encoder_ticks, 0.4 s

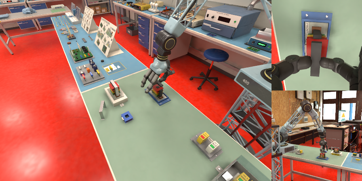R joints 62 37 40 120 -45 34 -8, 554 -287 105, 5 -3 -100, 95 30 4, 14, tips 0 -22 157, 30 104 173, 0 15 159, -30 95 176. Torso joints 566. Base. Camera 826 326 653, -15 -72 -68, -97 23 -3
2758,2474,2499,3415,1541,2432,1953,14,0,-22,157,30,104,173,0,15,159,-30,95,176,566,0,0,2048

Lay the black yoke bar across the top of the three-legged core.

2753,2497,2502,3400,1557,2457,1942,1,0,-14,154,30,108,170,0,3,153,-30,95,175,566,0,0,2048
